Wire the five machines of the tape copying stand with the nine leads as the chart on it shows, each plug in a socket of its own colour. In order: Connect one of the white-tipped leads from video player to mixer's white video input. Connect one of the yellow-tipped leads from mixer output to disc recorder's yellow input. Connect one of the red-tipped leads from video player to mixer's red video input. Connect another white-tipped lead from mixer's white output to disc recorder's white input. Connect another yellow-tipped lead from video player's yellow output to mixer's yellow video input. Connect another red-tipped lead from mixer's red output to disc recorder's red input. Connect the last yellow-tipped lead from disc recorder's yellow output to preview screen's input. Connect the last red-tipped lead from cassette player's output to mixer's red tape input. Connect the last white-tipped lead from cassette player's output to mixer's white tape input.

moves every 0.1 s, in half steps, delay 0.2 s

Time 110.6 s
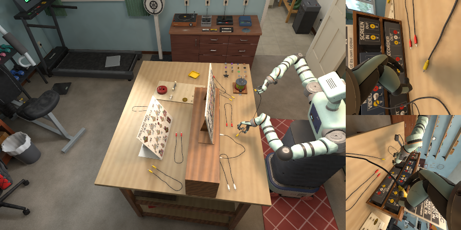C549 R649785548431568525466500406002t515528590i515548591m505538553e742756606 L614831487457582461567499426010t514476590i515445592m505464562e659792411

L501544501
L503532497
L501522496
L501510499
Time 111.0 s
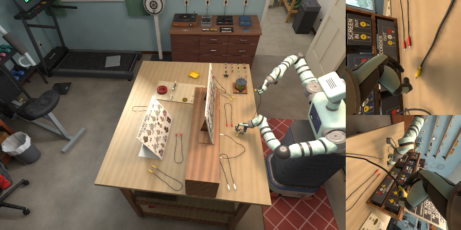C549 R649785548431568525466500406002t515528590i515548591m505538553e742756606 L613840489459582460569500428010t514476590i515445592m505464562e660798416

hold
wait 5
L501502496
hold
hold
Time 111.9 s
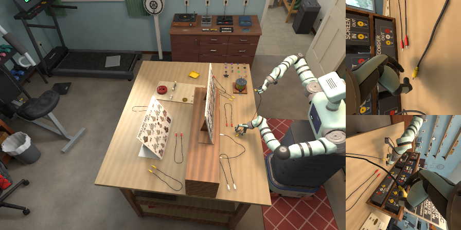C549 R649785548431568525466500406002t515528590i515548591m505538553e742756606 L613842489458582461569500427010t514476590i515445592m505464562e660799416

hold
L501506499
L501514499
L501522499
L501528499500502500500e500502506
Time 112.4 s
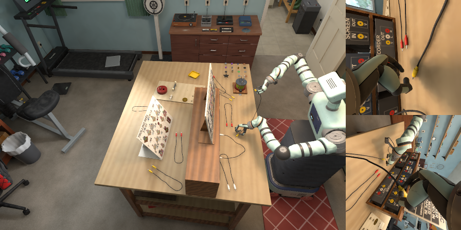C549 R650785548431568525466500406002t515528590i515548591m505538553e742756606 L613843489458582461569500428010t514476590i515445592m505464562e661799416

L501530499
L501526499
L501520499
L501512499
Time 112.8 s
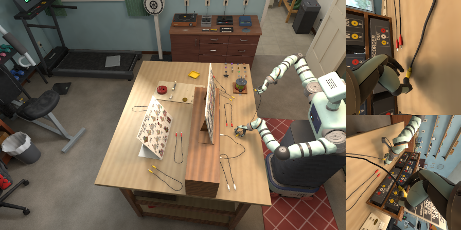C549 R649785548431568525466500406002t515528590i515548591m505538553e742756606 L613848489458582461568500427010t514476590i515445592m505464562e661801417

hold
hold
hold
L501504499
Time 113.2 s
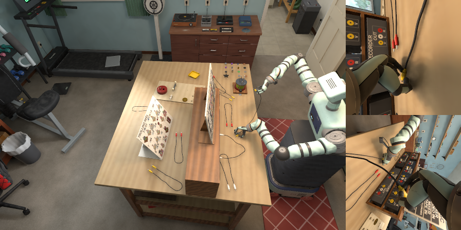C549 R650785548431568525466500406002t515528590i515548591m505538553e742756606 L613851489458582461568500427010t514476590i515445592m505464562e662803417

hold
hold
Lt500498500i500503500
Lt500495500i500505500
hold
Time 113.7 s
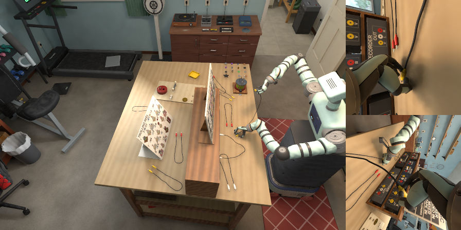C549 R650784548431568525466500406002t515528590i515548591m505538553e742756606 L613851489458582461568500427009t514476590i515445591m505464562e662803417

Li500505500
Li500505500
Lt500503500i500501500
L501504496t501500498i501503498m500500499
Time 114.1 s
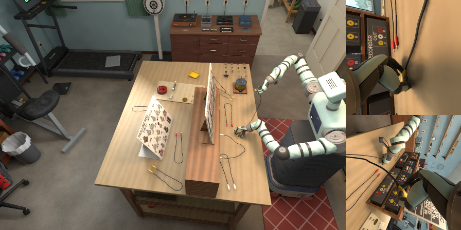C549 R650785548431568525466500406002t515528590i515548591m505538553e742756606 L613851489458582461568500427003t514472590i515449592m505464562e662803417

Lt501495497i501506497m500500497
Lt501492496i502508496
Lm500500497
Lt501491497i502509496m500500497
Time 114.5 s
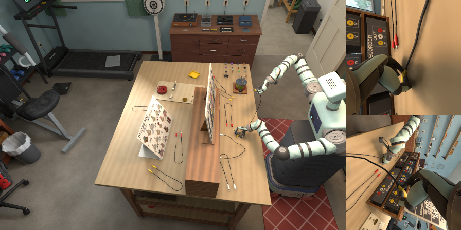C549 R649785548431568525466500406002t515528590i515548591m505538553e742756606 L612851489458582461568500427003t515472589i515451590m505464561e662803417

Li501509496
Lm500500497
hold
hold
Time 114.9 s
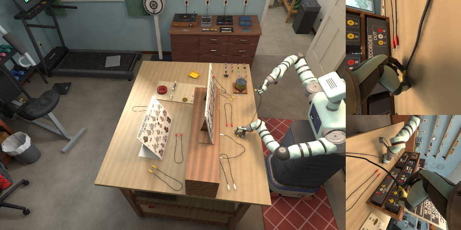C549 R650784548431568525466500406002t515528590i515548591m505538553e742756606 L612851489458582461568500427002t515472590i517451591m505464557e662803417

Lt501491496m500500498
R501502496
R503510489500498500500 L501498499
R504518476500494500500 L501492499m500499499
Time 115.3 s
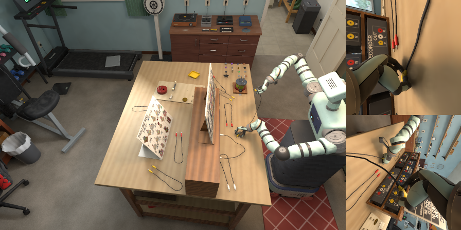C549 R650785548431568525466500406002t515528590i515548591m505538553e742756606 L613851489458582461568500427002t515472590i516451591m505464554e662803417

R505530459500486497500 L500478497t501492497i501508496
R508542445499482496500e462508495 L501464496t500496498i500505498m500499499
R509544444499480496500 L503450494499502501500i500504498
R508538448499482496500t500505499 L506438494499504501500
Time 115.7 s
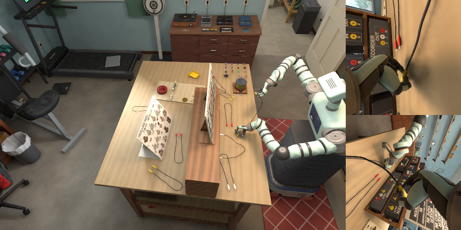C549 R650790541430569520473500404002t515528590i515548591m505538553e739757606 L613848489458582461568500427002t515472590i516451591m505463553e661802417

R506528463499488496500i501495497 L511436486499510501500t501496499
R504516479500494497500 L519436473499516501500
L529442461497524503500t501495498i501505497
L534448452496530504500t500494497i501506497e505458425
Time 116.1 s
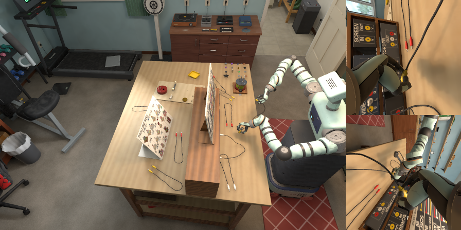C549 R651797532431571511483500401003t515528591i515548591m505538553e732760605 L614834487455581463564500423003t515472590i515451591m505462553e660795413

L536452448496534504500t500493496i501507496e512456418
L537454447497536506500t501492496i502508496
L539454445497536506500t501491496i502509495
L537454447497534506500
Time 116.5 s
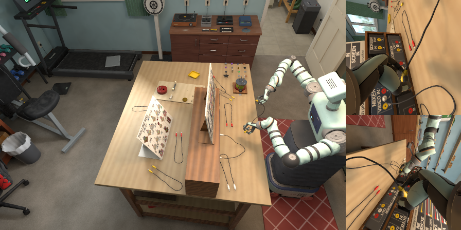C549 R651797531431571511484500401003t515528591i515548591m505538553e731760605 L621822477444578473544500410002t515472590i515452591m505462553e661787397

L537454447497534506500t501490496i501510495
L539454445499536504500
L539454445499536504500
L537454447499536504500
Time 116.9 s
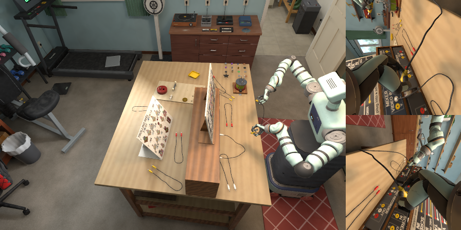C549 R651797531431571511484500401003t515528591i515548591m505538553e731760605 L629811466435575488518500402002t515472590i515452592m505462553e669779378

L534456452500532506500
L529462458501528504500
L519476470500520503500
L513486482501512501500
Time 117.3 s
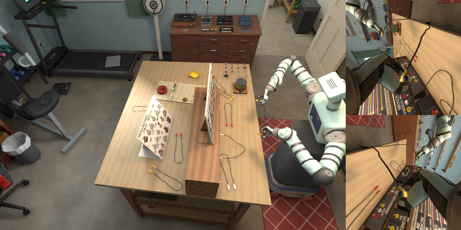C549 R651797531431571511484500401003t515528591i515548591m505538553e731760605 L637800456430572505492499400002t515472590i515452592m505462553e683769362

L507494493500506500500t501491496i502508495
Lt500495497i501505497
L501502499t500496498i501504498
hold
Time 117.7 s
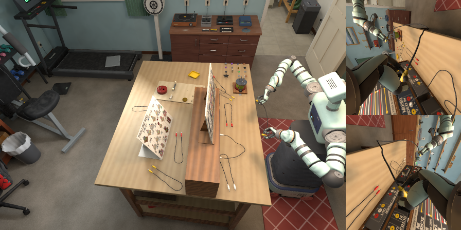C549 R651797531431571511484500401003t515528591i515548591m505538553e731760605 L639797453430571511484499401002t515472590i516452592m505462553e690765357

hold
hold
hold
L503502503
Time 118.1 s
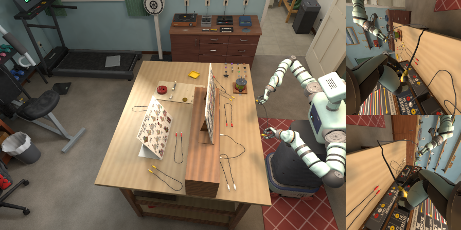C549 R651797531431571511484500401003t515528591i515548591m505538553e731760605 L639797452431571511484499401002t515472590i516452592m505462553e691765357

hold
hold
L503502500
hold
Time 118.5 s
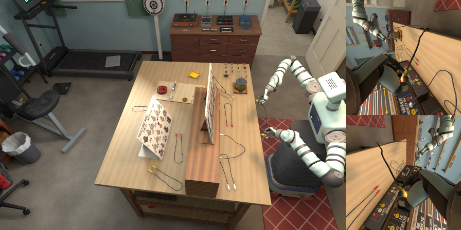C549 R651797531431571511484500401003t515528591i515548591m505538553e731760605 L639797453431571511484499401002t515472590i516452592m505462553e690765357

hold
hold
Re494518503
Re491534506
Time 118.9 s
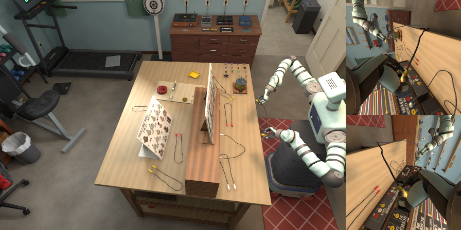C549 R651797531431571511484500401003t515528591i515548591m505538553e731760605 L639797453431571511484499401002t515472590i516452592m505462553e690765357

Re491534506
Re491534503 Le496502501
Re490532501
Le500490503
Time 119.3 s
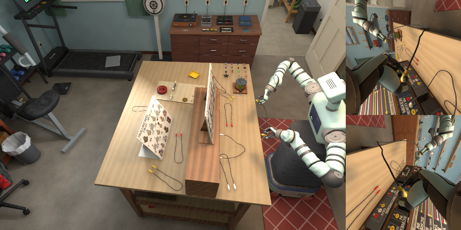C549 R651797531431571511484500401003t515528591i515548591m505538553e730766606 L639798453431571511484499401002t515472590i516452592m505462553e690765357

hold
hold
hold
Rt499505497
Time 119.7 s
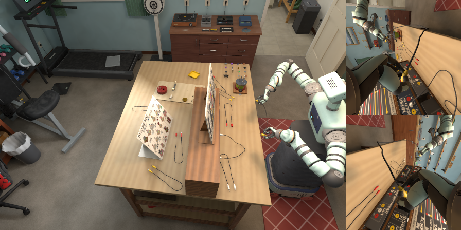C549 R651797531431571511484500401003t515528591i515548591m505538553e729770606 L639797453430571511484499401002t515472590i516452592m505462553e690764357

B504501500
B513503500
B525507500
B537510499
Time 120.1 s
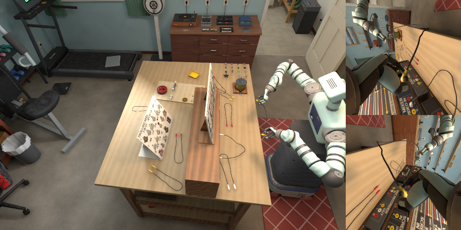C549 R651797531430571511484500401002t514528591i515548591m505538553e728770606 L638797453430571511484499401002t515472590i516452592m505462553e690765357

B546512499
B552513500
B555513499
B553513499
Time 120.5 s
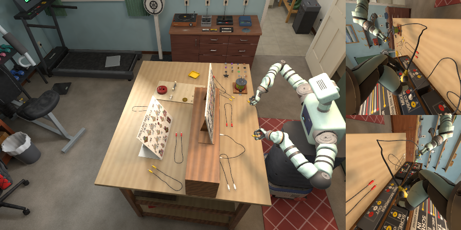C549 R632797530431571511484500401002t514528590i515548591m505538553e713770604 L619798451431571511484499401002t515472590i516452592m505462553e673765356

B549513500
B541511500
B531508499
B518504499
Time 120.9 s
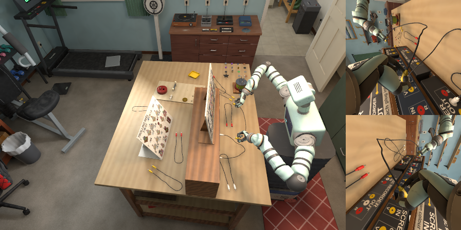C549 R604800528432572511484500401002t514528590i515548591m505538553e691769603 L591800450432572511484499401002t515472590i516452592m505462553e651764353

hold
hold
hold
hold
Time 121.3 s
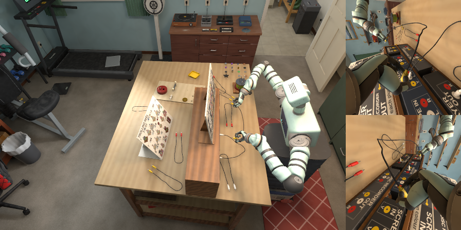C549 R603797527431571512483500401002t514528590i515548591m505538553e685766603 L590797449430571511484499401002t515472590i516452592m505462553e644762351

hold
hold
hold
L507498501
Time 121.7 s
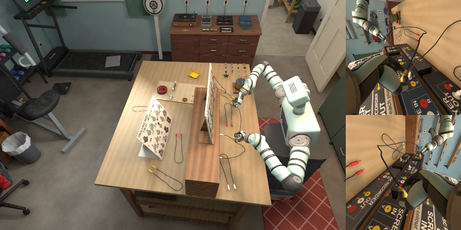C549 R601798528431571512483500401002t514528590i515548591m505538553e684767602 L589798449431571511484499401002t515472590i516452592m505462553e644762352

hold
hold
R504504499500500500500 L503504500
L506502500
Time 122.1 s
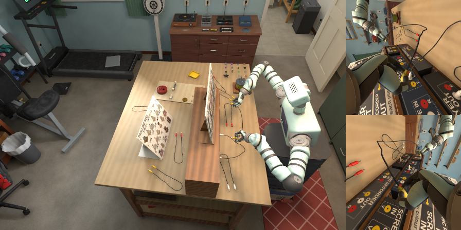C549 R602797528431571512483500401002t514528590i515548591m505538553e684767603 L589798449431571511484499401002t515472590i516452592m505462553e644762352

Rt501505499i501495498
hold
hold
hold
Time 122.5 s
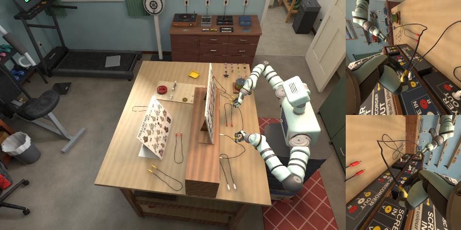C549 R602798527431571512484500401002t514528591i515548592m505538553e684767603 L589798449431571511484499401002t515472590i516452592m505462553e644762352

hold
hold
hold
hold
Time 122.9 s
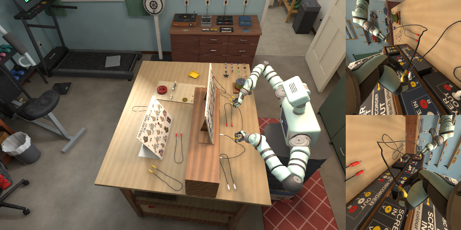C549 R602798527431571512484500401002t514528591i515548592m505538553e684767603 L589798449431571511484499401002t515472590i516452592m505462553e644762352

R504504490497500497500
R503512480494500494500
R502522465487500490500 L504500501
R502532448482498484500 L504502507
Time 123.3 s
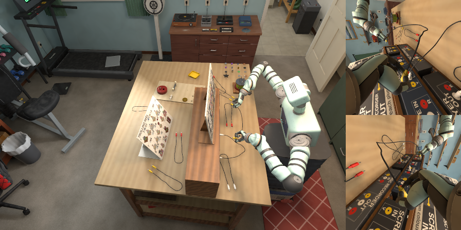C549 R602799526432573511484499401002t514528591i515548592m505538553e683768602 L589798449431571511484499401002t515472590i516452592m505462553e644762352

R503540435479496481500 L507502524499500496500
R504546429476496479500 L511500543499498490500
R504548426475494477500t501506497i501494496 L513500565499498487500
R504548426475494477500t501507497i501493496 L516502585499498487500
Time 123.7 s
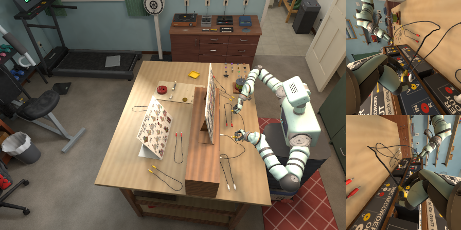C549 R602807514442581499485488402002t514528591i515548592m505538553e673775600 L590798453432573510484499401002t515472590i516452592m505462553e641763354

R499552431478494480500t501508496i501492495 L517502595499498484500
R495558438482494484500t502509496i502492495 L519502596499498482500t501495498i500506496
R488562450489496491500t501510495i502491494 L517508592499498484500t502494498i501507496
R481566460493498496500i502490494 L512514584500498486500t502492497i501508495
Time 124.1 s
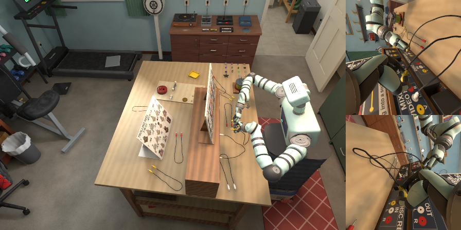C549 R601818498457588482486473405002t514528591i515548592m505538553e662788593 L592799471441581508486499401002t515472590i516452592m505462553e624765369

R476568467t501510495 L499526565500498489500t501491496
R471566473500500500500 L485536545500498492500t501490496i502509495
R471556478 L474540525i502509494
R469540486 L469536511i501510494
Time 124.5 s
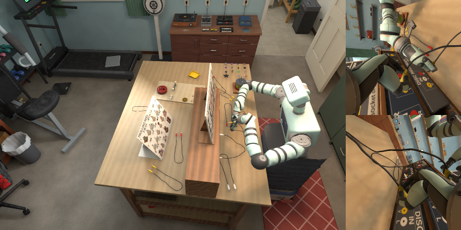C549 R595832490461589477486469406002t514528591i515548592m505538553e656800585 L592804488450586506488499401002t516472591i515452591m505462553e614766387

R470524493 L467524504
R470512498 L470514504
R473506501t501509496i502492495 L479508504
R477504500t501508496 L486504503
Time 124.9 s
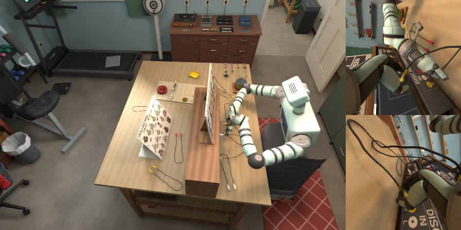C549 R587840487461589477486469406002t514528591i515548592m505538553e652805580 L584810491451587506488500401002t516472591i515452591m505462553e612772392

R486504497t501506497i501493496 L493502501t500492496i502508495
R494502497t501505498i500494497 L500502500t500495498i501505497
R501500499t501504498i500495497 Lt499496498
hold
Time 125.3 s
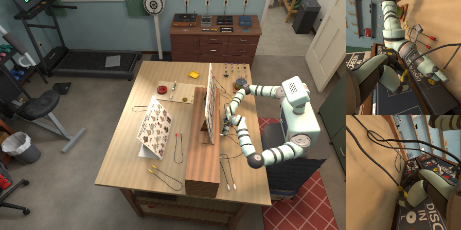C549 R581841488461589477486469406002t514528591i516548592m505538553e650805577 L581811491451587506488500401002t516472591i516452591m505462553e611774393

hold
hold
hold
R504498499500504500500 L503500500499504496500
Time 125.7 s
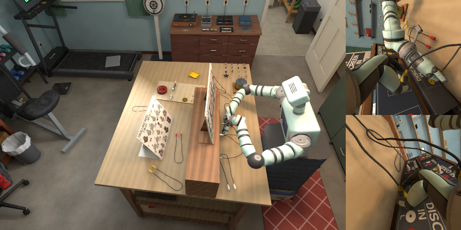C549 R581841488460589477486469406002t515528591i516548592m505538553e649805577 L581811491450587506488500401003t515472591i515452591m505462553e611774392

R501496499501506499500 L499498501499508493500
R500496500500508497500 L499498501499508490500
R501498499500508497500 L499498501497506491500
R504498499 L501498501499504496500
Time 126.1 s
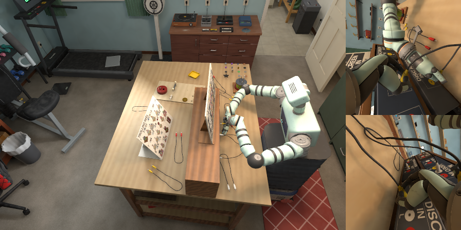C549 R580841488460589478483469406002t515528591i516548592m505538553e649805577 L580811492454589507484500401003t515472591i515452591m505462553e611773393

R506498497500502500500 L506500500
hold
hold
R509502497
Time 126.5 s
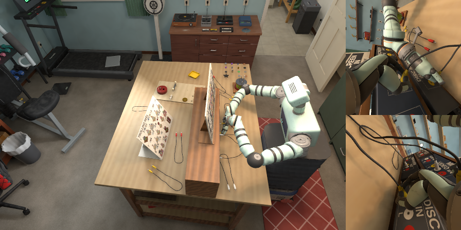C549 R580840488461589479480469407002t515528591i516548592m505538553e649804577 L579811492457590508482500402003t515472591i515452591m505462553e611773393

hold
hold
R504500499 L503500500501498499500
R501502499 L499500501500498497500
R500502497 L497500500
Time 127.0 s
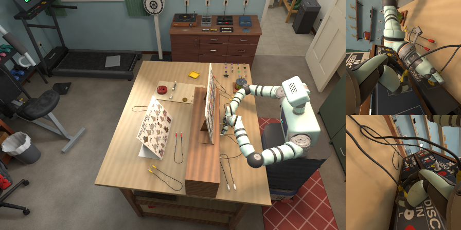C549 R580840488460589479480469407002t515528591i516548592m505538553e649805577 L579811492457590508482500402003t515472591i515452591m505462553e611773393

R500500497 L497500500
R501500499 L499500501
R501500499503500500500 L499500501
R501500499
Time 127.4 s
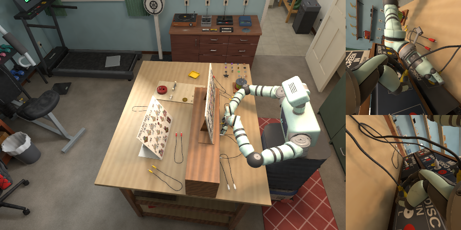C549 R578841489461589479480469407002t515528591i516548592m505538553e649805576 L578811492458591507483500402003t515472591i515452591m505462553e611773394

L503500500t500495498
Lt500493497i501506497
hold
Rt501505498 Lt500491496i501508496
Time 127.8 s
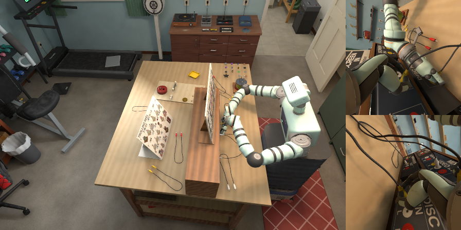C549 R578841489461590479480470407002t515528590i516548592m505538553e648804576 L577811492458591508482500402003t515472591i515452591m505462553e611774394

Li502509495
Rt501506498 Lt501487493i503511493
R501500499t501509496i501492495m500500501 L500500500t502481489i504517488m500500501
R499500499t501510496i501491495 L496500501t502479487i504518486
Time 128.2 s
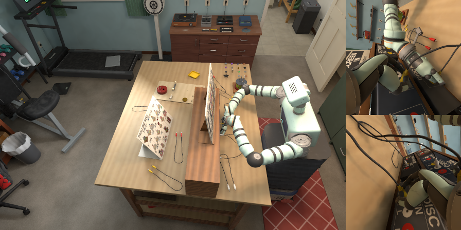C549 R578841489460589479480470407002t515528590i516548591m505538553e648804576 L577811492458591507482500402002t515472591i515452591m505462553e611774394

R497502500t502512494i502489493 L494500500i504519486
R496502501t502514493i503487492 L493502499
R494502503t502516492i504485490m500500499 L490504498i504519486m500500499
R494502503t502518490i504483488 L492502500
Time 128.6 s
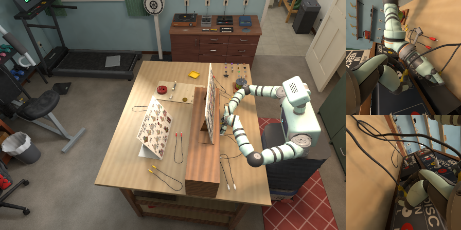C549 R577841489461590479480470407002t516528590i515548591m505538553e648804575 L576810492458591508482500402002t516472591i516452591m505462553e610774395

R494502503t502519488i505482486 L492502500
R491504503t502520488i505481486 L490504498
R490504504i505481485 L487504498
R489504506 L486504500
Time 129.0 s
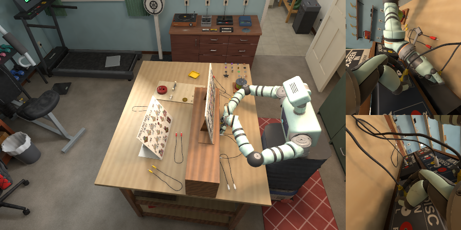C549 R576840489461589479481470407002t516528590i515548592m505538553e647804575 L575811492458591508482500402002t516471590i516452591m505462552e610774395

R487502504 L483502500
R487502504 L486502500
hold
R490502504
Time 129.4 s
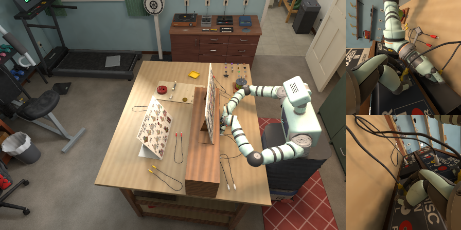C549 R575841489461590479481470407001t518530589i515548592m505538553e647804574 L574811492459591508482500402001t517471590i516452592m505462552e610775396

hold
hold
R497502503t499514492i503485490
R503502503t499505498i501494497
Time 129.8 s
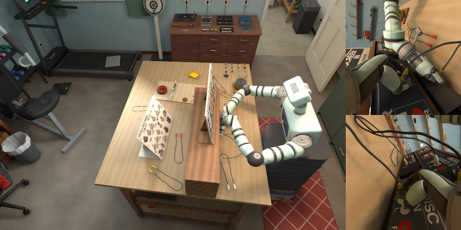C549 R574841489461589479481470407001t518530589i515548592m505538553e647804574 L574811492458591508482500402001t517471590i516452592m505462552e610775396

Rt500499500i499500500
R504504501t500499500i499501500 L492502500
R513504499501502501500t500498500i500501500
R524502496500502503500t500498500i500502499
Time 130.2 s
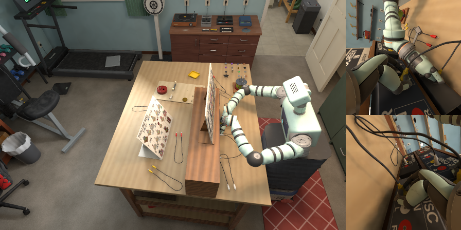C549 R575841490460589479480470407003t518528589i515550592m505538553e647804575 L574811492459591508482500402001t518470590i516452592m505462552e610775396

R531502495501502504500t500497501i500502499
R533502493t500497500
R521502493t500499500i500502500m500500501
R510502496500500500500t499500500m500499504
